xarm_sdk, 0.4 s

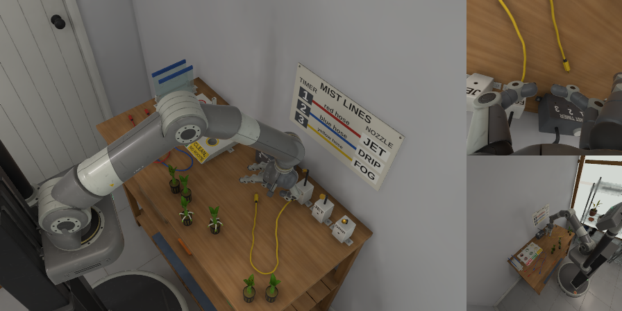R 699 11 91, 1 13 -99, -59 80 10, 23, tips 0 -24 158, 30 125 157, 0 22 160, -30 124 157. Camera 240 -674 1258, 25 59 -77, 92 -39 0
arm.set_servo_cartesian([698.7, 11.1, 90.9, 174.2, 5.2, -144.0])
arm.set_gripper_position(129)
arm.move_thumb(0.0, -24.2, 157.7)
arm.move_index(30.3, 124.5, 156.7)
arm.move_middle(0.0, 22.2, 160.1)
arm.move_ring(-30.3, 124.5, 156.9)

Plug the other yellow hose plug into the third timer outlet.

arm.set_servo_cartesian([643.7, 42.2, 120.9, 179.5, 0.2, -129.7])
arm.set_gripper_position(123)
arm.move_thumb(0.0, -24.5, 157.4)
arm.move_index(30.3, 124.6, 156.6)
arm.move_middle(0.0, 21.2, 160.1)
arm.move_ring(-30.3, 124.3, 157.1)
